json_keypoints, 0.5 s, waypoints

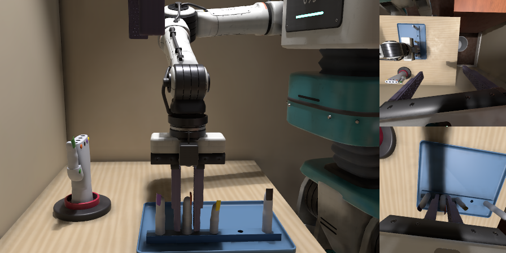R 396 49 39, 0 0 -100, -99 17 0, 24. L 490 236 377, 0 0 -100, 0 100 0, 128. Base. Camera 538 687 351, -22 -96 -20, -98 22 1
{"right": {"points": [395.9, 48.2, 158.8, 418.0, 44.9, 38.9, 374.9, 52.3, 38.7]}, "left": {"points": [489.7, 236.0, 496.8, 489.6, 310.0, 376.8, 489.8, 162.0, 376.9]}, "base": [0.0, 0.0, 0.000]}

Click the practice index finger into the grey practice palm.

{"right": {"points": [395.7, 48.1, 174.7, 406.1, 46.9, 54.8, 386.4, 50.2, 54.7]}, "base": [0.2, 0.0, 0.000]}
